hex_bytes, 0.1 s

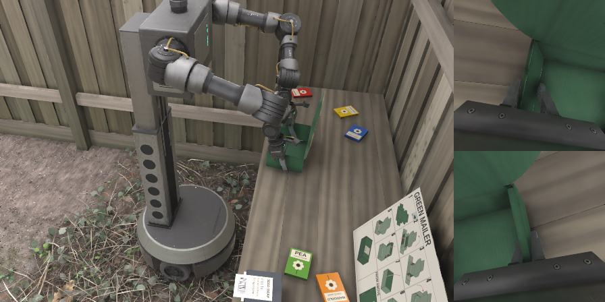R 256 1129 1233, 33 94 -11, -29 0 -96, 9. L 321 1111 1442, 33 94 -10, -29 0 -96, 35. Base. Camera 1948, 0 65 76, 100 -1 0

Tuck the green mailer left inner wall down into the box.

800800800800800800FFF7F77DA816800800800D71800800800
